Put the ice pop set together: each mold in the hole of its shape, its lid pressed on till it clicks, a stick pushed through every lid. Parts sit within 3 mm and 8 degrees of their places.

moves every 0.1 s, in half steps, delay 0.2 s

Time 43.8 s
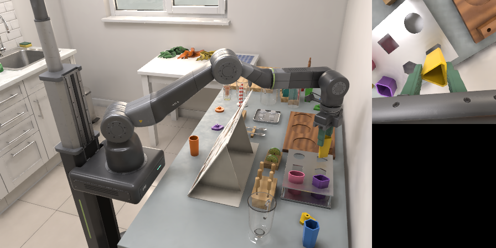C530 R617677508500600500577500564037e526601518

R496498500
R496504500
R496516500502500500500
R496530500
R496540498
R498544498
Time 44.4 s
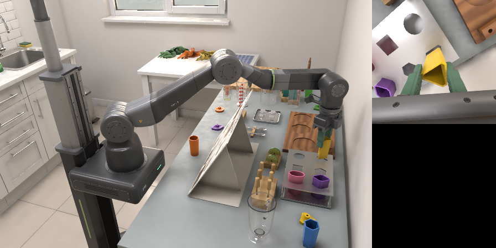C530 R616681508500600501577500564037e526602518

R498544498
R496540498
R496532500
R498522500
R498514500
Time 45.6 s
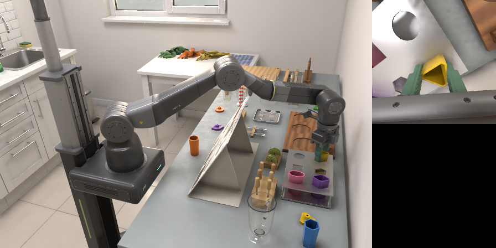C530 R617695508500600501577499564037e529607518

R496498500
hold
R498486498
R498466498
R490448484498498500500
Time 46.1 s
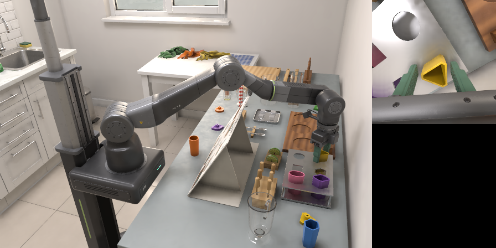C530 R616694508500600501577500564054e528607518

R480440462
R470446436500496500500
R458468414500494500500
R453486400500492500500
R453494396500492500500
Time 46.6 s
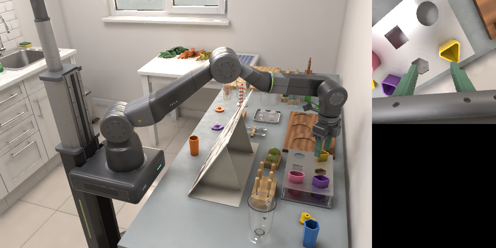C530 R611682495500600500575500566054e523596511

R453498398500494500500
R453498398500494500500
R451498398500492500500
R453498398500492500500
R453500398500494502500
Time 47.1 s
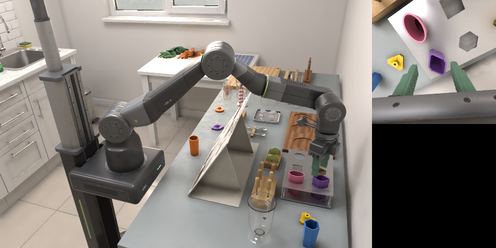C530 R599681466500600500570499571054e517588497

R453500398498494502500
R453502398498492500500
R453502400500492500500
R457502408500494500500
R464506422500496500500
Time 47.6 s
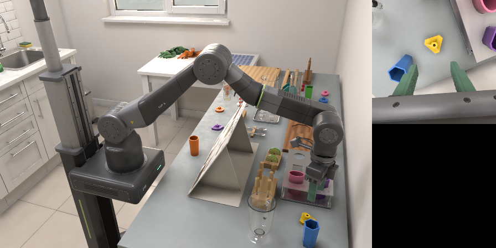C530 R586682438500600500565500576054e513586482

R472512442498496500500
R480520462
R488518480
hold
R498500500
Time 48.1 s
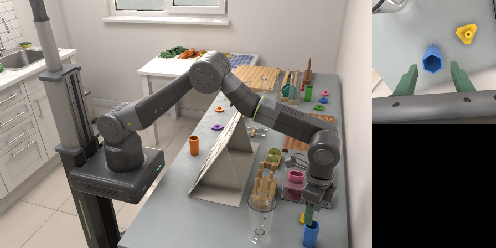C530 R580686424500600500563500578054e511589474

hold
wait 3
R500498504
hold
hold
hold
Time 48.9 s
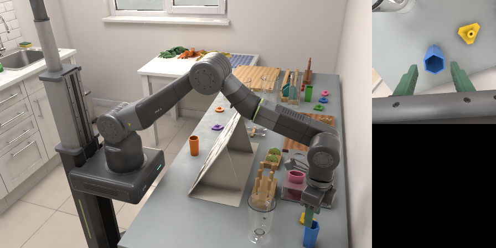C530 R580686424500600500563500578054e511589474

R500516500
R502532498
R502542498
R500540500500500498500
R498530502
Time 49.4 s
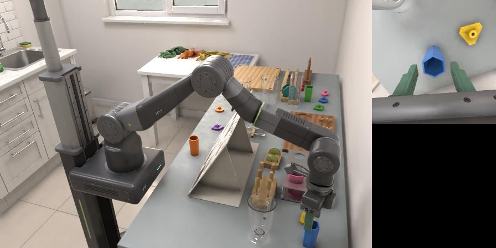C530 R581692423500600500563500578054e513592473

R498518502
R498510502
hold
hold
hold
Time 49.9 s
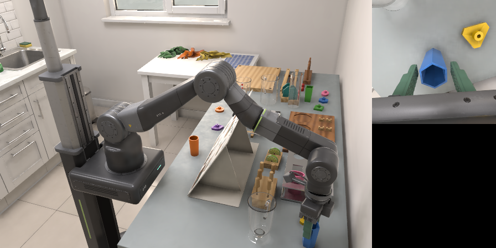C530 R580698424500600500563500578054e514595472

R498498502500500500460
R498498502500500500460
R498498502500500500460
hold
R498498500500500500460
hold
R500488500
R500470502
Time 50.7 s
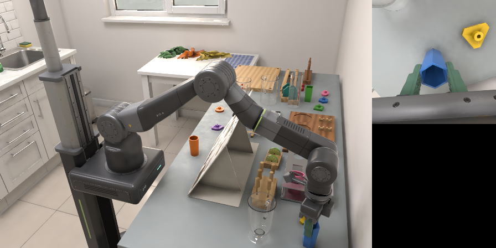C530 R580698424500600500563500578038e514595472

R502450510
R508434524500502500500
R518432544500504500500
R528442566500506500500
R534450580500506502500
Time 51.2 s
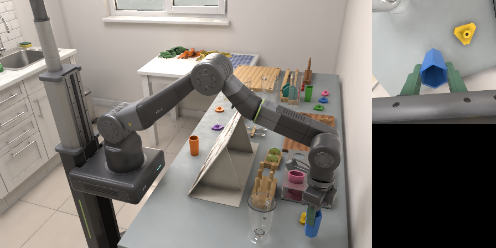C530 R582686427500600500564500577038e512590474

R538452584500506500500
R538454584500508500500
R536454584502508500500
R536458586502506500500
R538464588500508500500
